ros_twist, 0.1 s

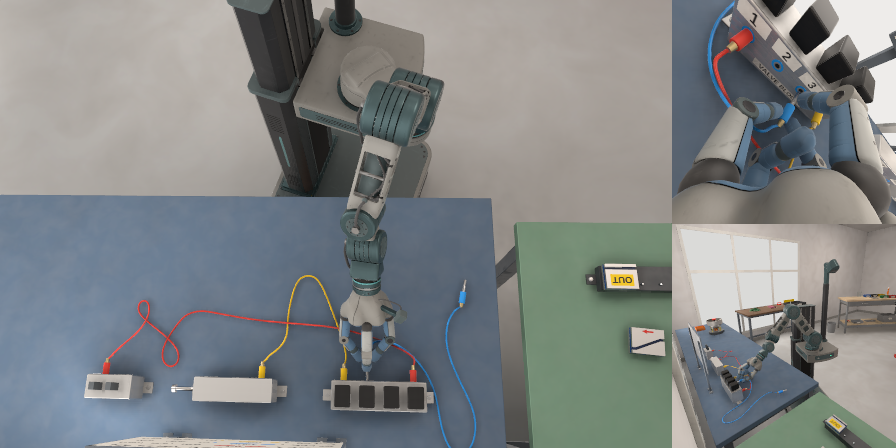R 278 -628 39, 26 -74 -62, -94 -34 0, 11, tips 0 -16 158, 37 0 157, 0 15 158, 24 0 99. Base. Camera 307 -721 1292, -15 27 -95, 94 35 -5

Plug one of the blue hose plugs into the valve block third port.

twist: {linear: {x: 0.000, y: 0.000, z: 0.000}, angular: {x: 0.00, y: 0.00, z: 0.00}}
gripper: {position: 0.000}
thumb: {thumb_x: 0.000, thumb_y: 0.000, thumb_z: 0.000}
index: {index_x: 0.000, index_y: 0.000, index_z: 0.000}
middle: {middle_x: 0.000, middle_y: 0.000, middle_z: 0.000}
ring: {ring_x: 0.000, ring_y: 0.000, ring_z: 0.000}
cmd_vel: {linear: {x: 0.000, y: 0.000}, angular: {z: 0.00}}
